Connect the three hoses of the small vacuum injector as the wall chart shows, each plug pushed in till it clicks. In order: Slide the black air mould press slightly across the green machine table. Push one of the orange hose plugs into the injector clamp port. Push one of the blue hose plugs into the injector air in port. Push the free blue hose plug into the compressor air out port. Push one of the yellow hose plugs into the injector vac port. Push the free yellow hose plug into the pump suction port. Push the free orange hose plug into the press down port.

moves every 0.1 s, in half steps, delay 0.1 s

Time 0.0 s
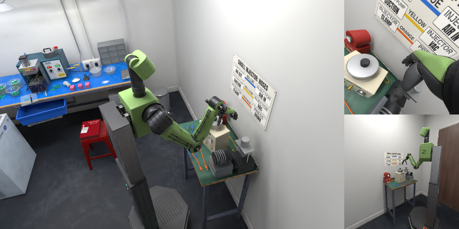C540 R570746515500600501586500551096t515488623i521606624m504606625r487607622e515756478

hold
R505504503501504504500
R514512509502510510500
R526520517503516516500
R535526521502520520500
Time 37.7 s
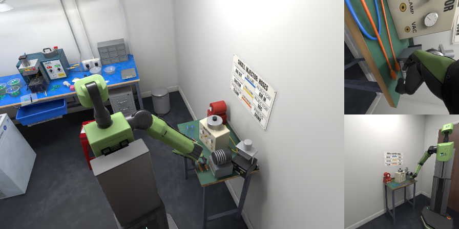C540 R530828485533574441590494544014t517526607i517568608m506543574r490540566e512742452

R493522497488508501500
R498524498497506503500
R496518499500504502500
R493512497502504502500
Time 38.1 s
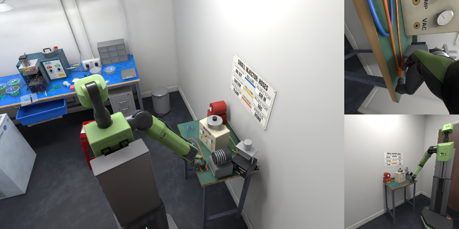C540 R528832484530568433592499539014t517526607i517568608m506543574r490540566e507748455

R493510497502504502500
R495512497
R496508499500502500500
Rt501500500
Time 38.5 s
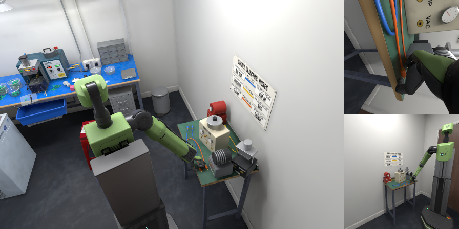C540 R527835484527569432593499537014t516526606i517568607m506543574r490540566e505750455

Rt501504500i500495500
hold
hold
Ri500495500
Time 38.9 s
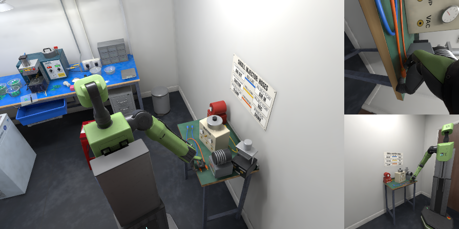C540 R527835484527568432593499536011t516529606i517567607m506543574r490540566e505750455

Ri501495500
Rt501502500
Ri501495500
Rt501503500
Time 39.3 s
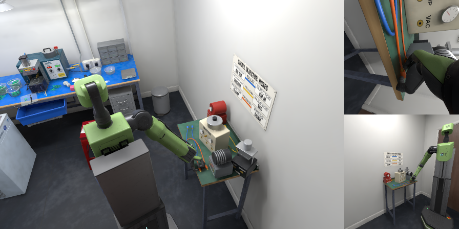C540 R527835484527569432593499536008t517531606i518564607m506543574r490540566e505750455

Ri501495501
Rt501503501
Ri501495500
Rt500501500i500497500
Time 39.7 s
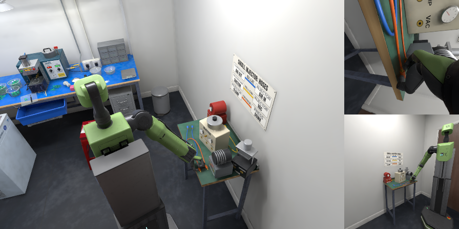C540 R527835484527569432593499536004t517534606i518562608m506543574r490540566e505750455

R500506498t501499499i501497499
Rt501502498i501495497m500500497r500500497
Rt501504498i501494497
Rm500500497r500500497
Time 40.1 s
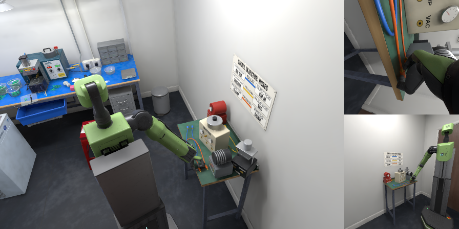C540 R527835484527569432593499536004t517534605i518561607m506543573r490540565e505750455

Ri501495499m500500497r500500497
Rm500500497r500500497
Rm500500497r500500497
hold
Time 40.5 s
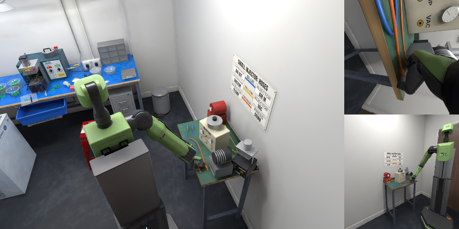C540 R527835484527569432593499536003t517534605i518561607m506543569r490540561e505750455

Ri501494499m500500497r500501497
hold
Rm500500497
R500498500t502510495i502489495m500501498r499501499
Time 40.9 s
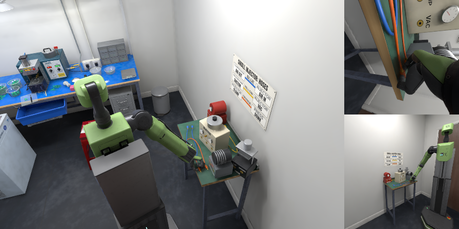C540 R527835484527569432593499536003t517534605i518561607m506543565r490541557e505750455

R500484500498496500500t503518490i503482491m500501499
R502472500498492498500t504522486i505479487
R502468500498492498500t503520488i503482489m500501499r500501499
R495478517502496498500t502516491i502486492m500501498r500501498
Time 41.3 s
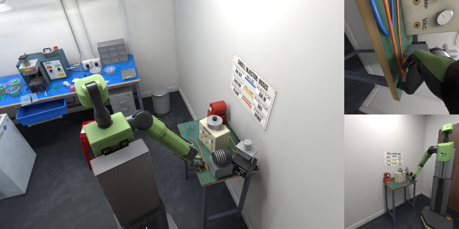C540 R527831484530568433592499540003t518534606i519559608m506544564r489542557e507748454

R490496551508502498500t501511494i501490495
R488510578513506501500i502490495
R488512586513508501500t501512494
R485508585513508501500
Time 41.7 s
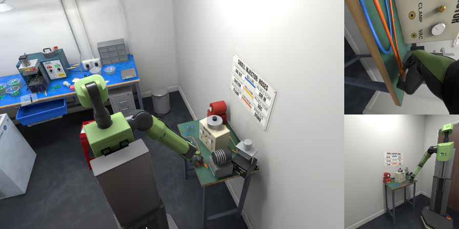C540 R525831496529572437592496538003t518534606i518559608m506545562r489543555e505749459

R485504583515508503500
R483500583515508503500r500500501
R483496585513508503500
R484498587511504506500
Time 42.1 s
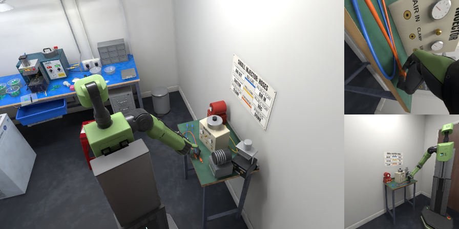C540 R521832514523578442595495531003t517534606i518559608m506545562r489543555e499753471

R486500589508498510500m500500501
R486500591505492513500
R487496593503490516500t502513493i502489494
R485492591503488516500t502515491i502487492
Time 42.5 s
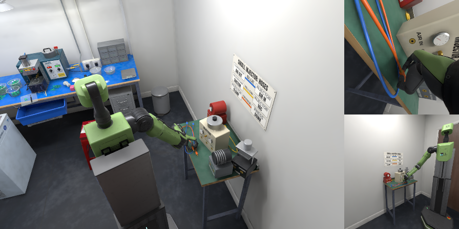C540 R518832533518583446594501533003t517534606i518559608m506545563r489543556e492753485

R485488591503488516500t503518490i503484491
R490484570502484512500t503520488i504483489
R499480533499476504500t502517490i503485491
R505478503496468499500m500500499
